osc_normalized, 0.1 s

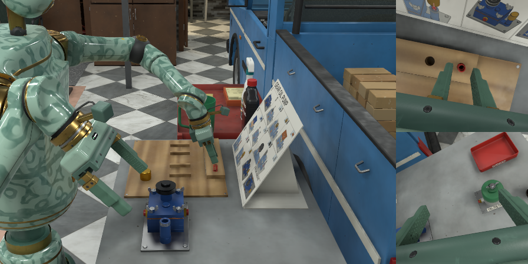R 352 -431 345, 68 -2 -73, -15 -98 -12, 110. L 542 234 64, 34 0 -94, -1 -100 -1, 29. Base. Camera 438 -1152 763, 3 91 -40, 100 -3 1

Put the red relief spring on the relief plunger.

[0.000, 0.000, 0.000, 0.000, 0.000, 0.000, -1.00, 0.005, -0.001, -0.045, 0.002, -0.006, -0.003, 0.47, 0.000, 0.000, 0.000]
